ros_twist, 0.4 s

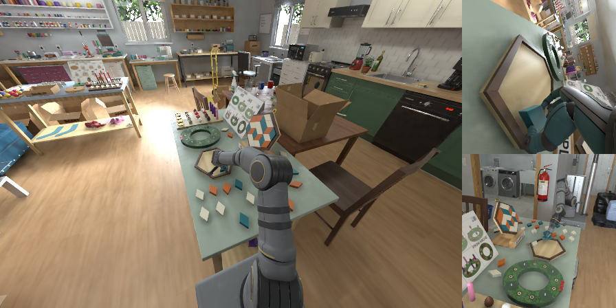R 624 -75 835, 1 -39 -92, 100 -1 1, 22, tips 13 15 91, 14 62 91, 5 38 54. Base. Camera 28 135 1449, 72 -30 -63, -38 -93 1

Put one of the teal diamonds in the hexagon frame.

twist: {linear: {x: -0.006, y: -0.011, z: -0.023}, angular: {x: -0.01, y: 0.00, z: 0.00}}
gripper: {position: 0.006}
thumb: {thumb_x: 0.000, thumb_y: 0.000, thumb_z: 0.000}
index: {index_x: 0.000, index_y: 0.000, index_z: 0.000}
middle: {middle_x: 0.000, middle_y: 0.000, middle_z: 0.000}
cmd_vel: {linear: {x: 0.000, y: 0.000}, angular: {z: 0.000}}
